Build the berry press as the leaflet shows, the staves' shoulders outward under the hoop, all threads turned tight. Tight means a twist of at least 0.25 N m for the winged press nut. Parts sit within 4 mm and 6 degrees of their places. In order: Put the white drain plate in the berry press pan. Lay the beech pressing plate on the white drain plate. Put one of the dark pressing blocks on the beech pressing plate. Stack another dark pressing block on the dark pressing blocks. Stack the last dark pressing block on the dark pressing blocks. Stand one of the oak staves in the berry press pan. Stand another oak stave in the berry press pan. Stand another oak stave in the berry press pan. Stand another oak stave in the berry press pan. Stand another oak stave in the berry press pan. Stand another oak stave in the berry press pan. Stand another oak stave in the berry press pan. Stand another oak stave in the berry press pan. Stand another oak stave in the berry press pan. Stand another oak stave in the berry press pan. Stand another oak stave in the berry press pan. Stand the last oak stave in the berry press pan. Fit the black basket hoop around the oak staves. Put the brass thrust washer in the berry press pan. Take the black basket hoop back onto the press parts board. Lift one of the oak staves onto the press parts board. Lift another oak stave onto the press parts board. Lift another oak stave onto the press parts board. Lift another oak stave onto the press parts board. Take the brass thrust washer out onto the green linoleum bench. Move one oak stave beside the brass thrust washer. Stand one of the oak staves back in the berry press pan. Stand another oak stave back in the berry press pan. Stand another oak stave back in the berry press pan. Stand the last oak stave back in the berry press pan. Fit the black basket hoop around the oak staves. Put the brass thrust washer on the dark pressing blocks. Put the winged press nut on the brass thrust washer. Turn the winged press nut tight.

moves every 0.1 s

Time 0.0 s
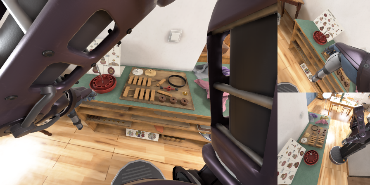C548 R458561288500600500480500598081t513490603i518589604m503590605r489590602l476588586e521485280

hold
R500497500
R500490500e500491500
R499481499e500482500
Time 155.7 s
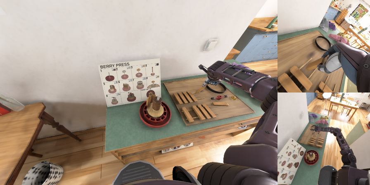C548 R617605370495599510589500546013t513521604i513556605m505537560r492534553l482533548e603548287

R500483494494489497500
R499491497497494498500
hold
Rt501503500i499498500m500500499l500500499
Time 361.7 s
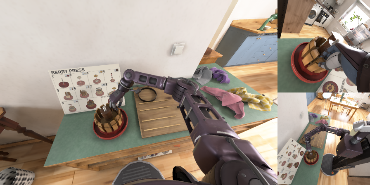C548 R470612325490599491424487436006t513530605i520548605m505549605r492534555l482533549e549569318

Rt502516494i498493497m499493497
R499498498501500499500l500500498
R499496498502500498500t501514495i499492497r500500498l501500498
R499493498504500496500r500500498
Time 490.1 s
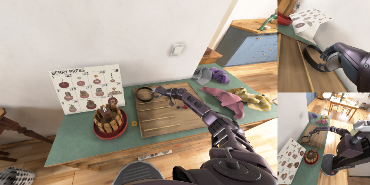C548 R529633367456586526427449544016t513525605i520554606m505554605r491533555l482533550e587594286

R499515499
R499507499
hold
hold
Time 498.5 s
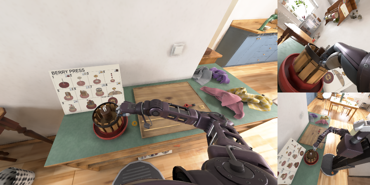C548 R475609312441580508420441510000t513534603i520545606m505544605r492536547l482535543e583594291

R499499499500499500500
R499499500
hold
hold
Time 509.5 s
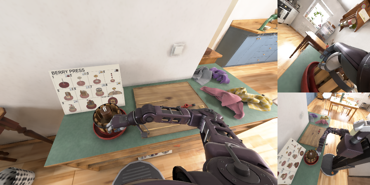C548 R469614293450587493414450487013t512527605i520552605m505552605r492534555l482533550e576594297

R497502503
R497500504
R497500504
R498500504
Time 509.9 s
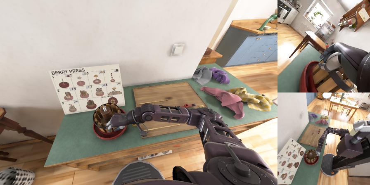C548 R469614295450587493414450487013t512527605i520552605m505552605r492534555l482533550e576593297

R498500503
hold
R498500500
hold
R499500499
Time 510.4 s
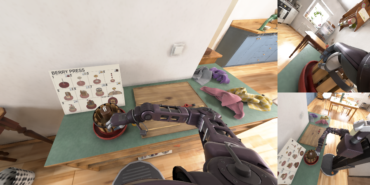C548 R468614295450587493414450487013t512527605i520552605m505552605r492534555l482533550e575593298

R501499497
R501495495
R502490494
R501484494
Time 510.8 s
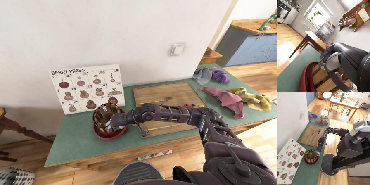C548 R469612294450587493414450487013t512527605i520552605m505552605r492534555l482533550e576593297

R501481494
R500483496
R500487497
hold
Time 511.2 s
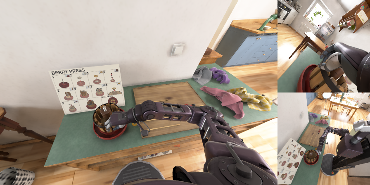C548 R470606292451587493414450487013t512527605i520552605m505552605r492534555l482533550e576591299

R499497499
hold
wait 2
Rt500499500i500502501
Rt500491501i499511502m500495497
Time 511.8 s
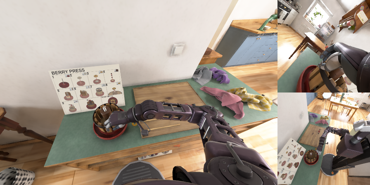C548 R470605292450587493414450487014t512526605i520554606m505552605r492534555l482533550e576591299

Rt500478502i497523502m499485480
Rt500470500i494530499m500484465
Rt501472497i495525496m500493467
Ri496514496m501498481
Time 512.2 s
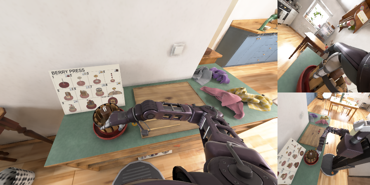C548 R470605292450587493414450487053t513495605i514585605m505536569r492534555l482533550e576591299

Rm501499493
Rt500497499m500500496
Rm500501497
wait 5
R499499500t500501500i500499500
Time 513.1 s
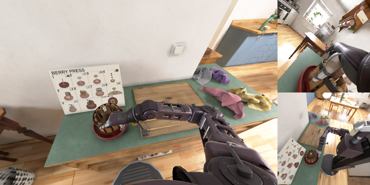C548 R470605292450587493414450487059t513490603i513587604m505537563r492534555l482533550e576591299

R500494503500502499500t500509500i499491498
R502489507500504498500t500514495i499488492
R506486517500511495500t500515489i500489489
R510488529500518492500t500512489i500492490
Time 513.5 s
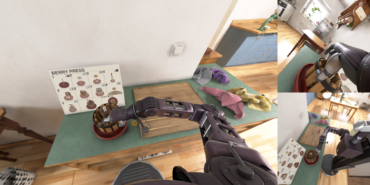C548 R471601297454589497412454495036t513506596i513572596m505537563r492534555l482533550e576589300

R515496544500526488500t500506499i501495499m500500499l500500499
R518505554498532486500t500500498i500497496l501500500
R521513559496537484500t500503498i500497499
R522518556495538484500t500511496i501490497m500500498r500500498l500500499
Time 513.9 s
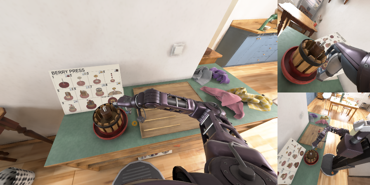C548 R479604318473596510411471535028t513511593i513567593m505537562r492534555l483533550e576587301

R523521541493539485500t500499498i500501498m500500501r499500500l500500501
R523524521492538486500t500501498i500500498m500500501l500500501e491499506
R521529497492533489500t500495498i499506499r500500501l500500501e496494506
R518534481492528491500t500498499e499485509
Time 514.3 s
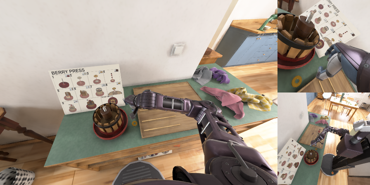C548 R488614324493600507433490574027t513512591i513567591m505537562r491534555l482533550e574587303

R515541475493521493500e500484509
R512545477494516495500t500499500e498490506
R508541483496511497500e497497503
R504531488497507498500e496499503
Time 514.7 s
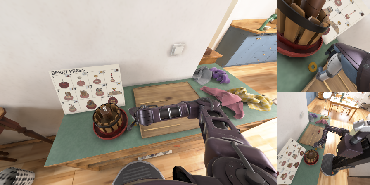C548 R493630317499600501450499586030t513510591i513569591m505537562r492534555l482533550e573584305

R502517494e497498502
Re499499501
hold
R499500499500500500500
hold
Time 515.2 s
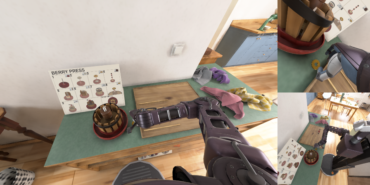C548 R494633316500600500451500587030t513510591i513569591m505537562r492534555l482533550e573583306

hold
R499504499
R500509499
R500516499
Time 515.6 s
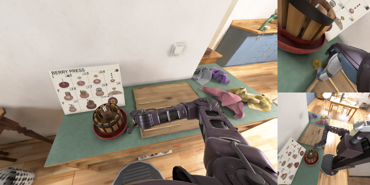C548 R494635315500600500451500587030t513510591i513569591m505537562r492534555l482533550e573584305

R501520500
R500521500
R500517500
R499511499
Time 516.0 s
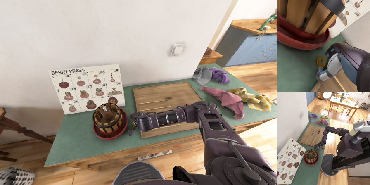C548 R494642316500600500451500587030t513510591i513569591m505537562r492534555l482533550e573588303

R499507499
hold
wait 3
R500500499
R500501499
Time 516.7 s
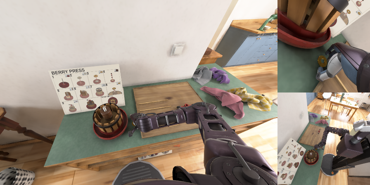C548 R494644316500600500451500587030t513510591i513569591m505537562r492534555l482533550e573589302

hold
R499502500
hold
Rt500504500i500495500
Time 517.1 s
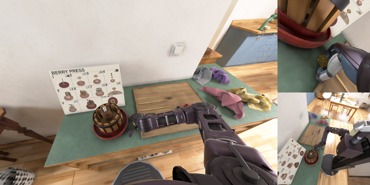C548 R494644316500600500451500587030t513510591i513569591m505537562r492534555l482533550e573589302

R499501499t501505500
Ri501495500
Rt501503500i501495500
hold
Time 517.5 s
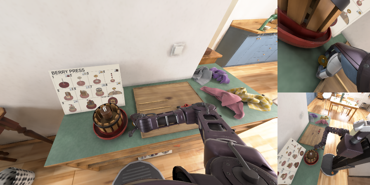C548 R494645316500600500451500587021t514515591i514562591m505537562r492534555l482533550e573589302

Rt500502500i500495501
Rt500502500i500496501
R500501499t500502500i500495501
Rt500501500i500499500
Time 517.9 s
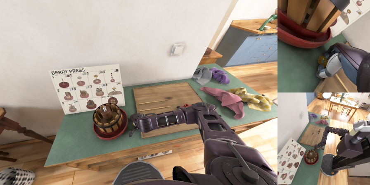C548 R494644316500600500451500587018t514517591i514559592m505537562r492534555l482533550e573589302

Rt500502499i501498499m500500499r500500499l500500499
Rt500503499i501497499m500500497r500500498l500500498
Rt500503499i501495499r500500497
R499501500m500500497l501500498
Rm500500497r500500498l501500498
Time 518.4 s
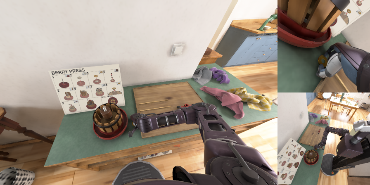C548 R494645316500600500451500587018t514518591i514559591m505537559r492534553l482533548e573589302

Rr500500498
hold
Rm500500498r500501498l500501498
hold
R499500500
R499499500
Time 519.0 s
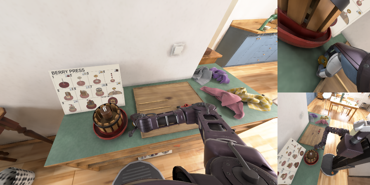C548 R494644316500600500451500587018t514518591i514559591m505537556r492534550l482534545e573589302

R499496500
R499492499
R498485499
R497476500
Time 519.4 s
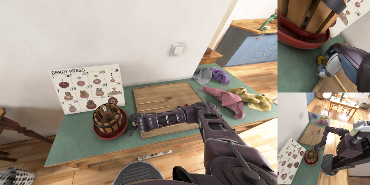C548 R494642315500600500451500587017t514518591i514559592m505537556r492534550l482534545e573588303

R496466500e497480513
R494457500e492462523
R491450500e485441531
R488446500e479431530
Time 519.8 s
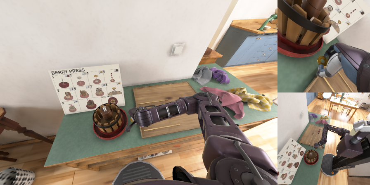C548 R492626316500600500451500587017t514518591i514559592m505537556r492534550l482534545e570575310

R485445499e476427525
R481445499e473429518
R476448499e470429511
R470452499e465431505
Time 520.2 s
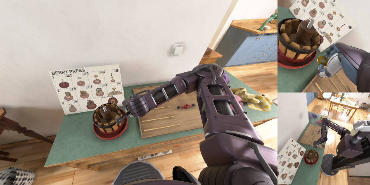C548 R486608316500600500451500587017t514518591i514559592m505537556r492534550l482534545e560548318

R465463499e459437499
R461472499e456447495
R459482500500501500500e454458493
R459490500e454468491
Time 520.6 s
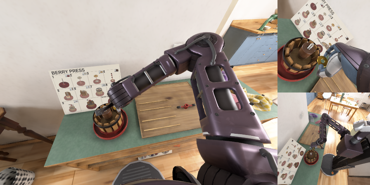C548 R471594315500600500451500587017t514518591i514559592m505537556r492534550l482534545e543527317

R462497500e458478491
R468501500e467492494
R476503500e477501498
R485503500e487503500
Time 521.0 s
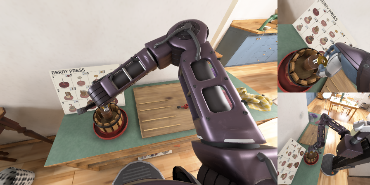C548 R459594316501600500452500588017t514518591i514559592m505537556r492534550l482534545e530522314

R492502499
hold
hold
hold
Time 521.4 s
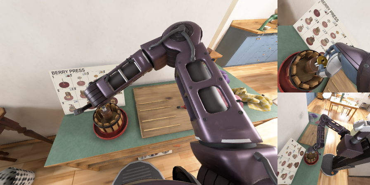C548 R457594316500600500452500588017t514518591i514559592m505537556r492534550l482534545e527522314

hold
hold
R500500499
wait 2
R501501499
R501502499
R501503499
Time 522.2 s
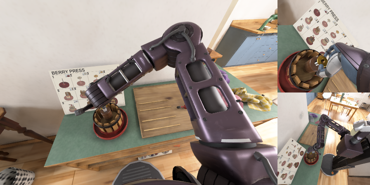C548 R457595316500600500452500588017t514518591i514559592m505537556r492534550l482534545e528523314

R500504499
R500504499
R499505499
R499505500
